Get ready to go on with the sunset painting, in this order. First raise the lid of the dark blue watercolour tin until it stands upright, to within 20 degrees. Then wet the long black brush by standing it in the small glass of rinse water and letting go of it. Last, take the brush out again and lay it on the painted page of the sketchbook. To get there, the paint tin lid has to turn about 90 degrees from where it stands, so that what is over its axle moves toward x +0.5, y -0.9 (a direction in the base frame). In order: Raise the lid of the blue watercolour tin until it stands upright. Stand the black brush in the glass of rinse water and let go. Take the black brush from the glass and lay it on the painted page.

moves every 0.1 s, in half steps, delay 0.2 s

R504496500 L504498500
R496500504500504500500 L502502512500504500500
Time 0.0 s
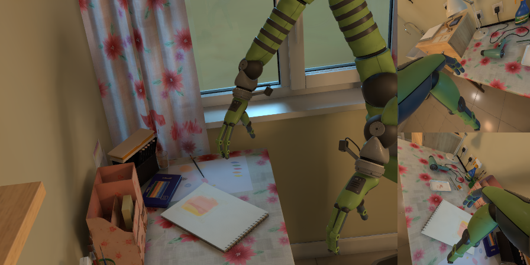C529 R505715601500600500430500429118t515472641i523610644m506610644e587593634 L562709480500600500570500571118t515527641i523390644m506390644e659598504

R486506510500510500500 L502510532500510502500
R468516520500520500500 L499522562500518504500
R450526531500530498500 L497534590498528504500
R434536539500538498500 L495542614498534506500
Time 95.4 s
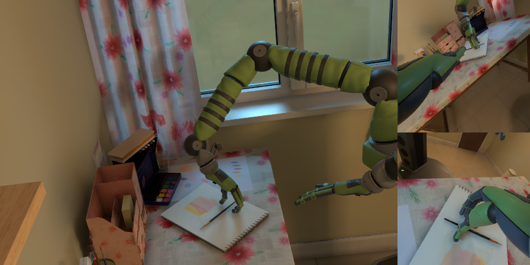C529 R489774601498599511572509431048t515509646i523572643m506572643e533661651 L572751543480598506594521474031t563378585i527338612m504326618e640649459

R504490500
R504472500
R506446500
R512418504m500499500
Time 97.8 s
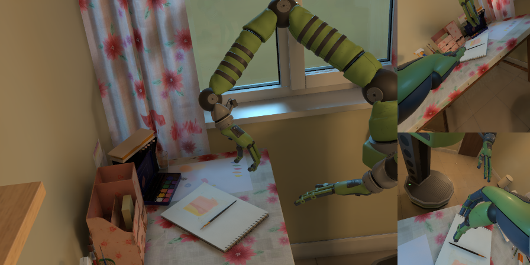C529 R507737607498599511572509431049t515509646i523572643m506573644e553627657 L572751543480598506594521473031t563378585i527338612m504326618e640649459

hold
hold
hold
hold
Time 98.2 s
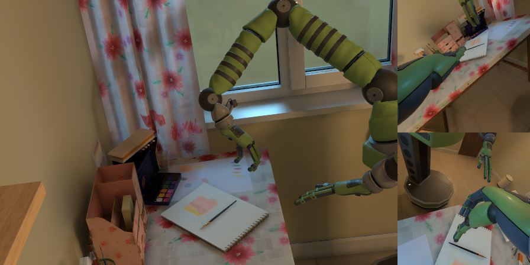C529 R507737607498599511572509431049t515509646i523572643m506573644e553627657 L572751543480598506594521474031t563378585i527338612m504326618e640649459

hold
hold
hold
hold
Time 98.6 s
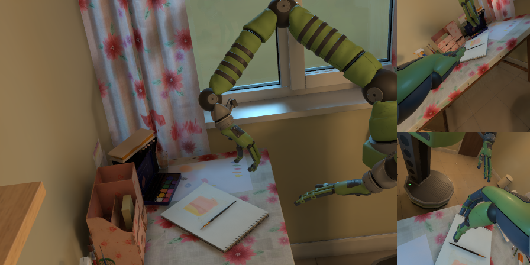C529 R507737607498599511572509431049t515509646i523572643m506573644e553627657 L572751543480598506594521474031t563378585i527338612m504326618e640649459

done
